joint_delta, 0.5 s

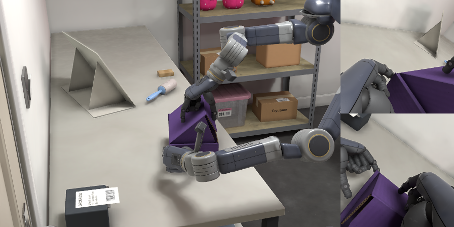R joints 6 85 -81 78 47 -87 74, 567 37 159, 0 0 -100, 100 -6 0, 58, tips 15 -4 124, 15 94 125, 6 44 75, -10 40 66, -22 39 60. L joints 22 56 -33 30 99 -77 -19, 632 106 80, -35 -84 -42, -92 39 0, 58, tips 15 3 125, 15 -97 126, 6 -44 74, -10 -41 66, -21 -39 60. Torso joints 558. Base. Camera 818 1370 792, -11 -90 -41, -99 13 -3

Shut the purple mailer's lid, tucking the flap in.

R513462409576341530624484t500507501i500500500m500500500r500500500l500500500 L501498499504499500502501t500500500i500500500m500500500r500500500l500500500 B500500500
